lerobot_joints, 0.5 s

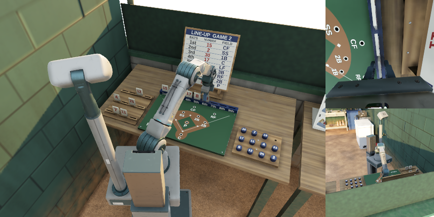R joints 34 51 6 78 -5 52 -95, 591 -312 878, 0 0 -100, 93 -37 0, 26. Torso joints 525. Base. Camera -600 -130 1990, 70 7 -71, 4 -100 -5
{"j1.pos": 34.0, "j2.pos": 50.5, "j3.pos": 5.7, "j4.pos": 77.9, "j5.pos": -5.4, "j6.pos": 51.8, "j7.pos": -95.3, "grip.pos": 24, "t1.pos": 525.5, "forward.pos": 0.0, "left.pos": 0.0, "turn_left.pos": 0.0}

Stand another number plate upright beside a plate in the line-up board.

{"j1.pos": 30.0, "j2.pos": 43.9, "j3.pos": 6.4, "j4.pos": 80.3, "j5.pos": -5.1, "j6.pos": 55.9, "j7.pos": -90.9, "grip.pos": 24, "t1.pos": 525.4, "forward.pos": 0.0, "left.pos": 0.0, "turn_left.pos": 0.0}
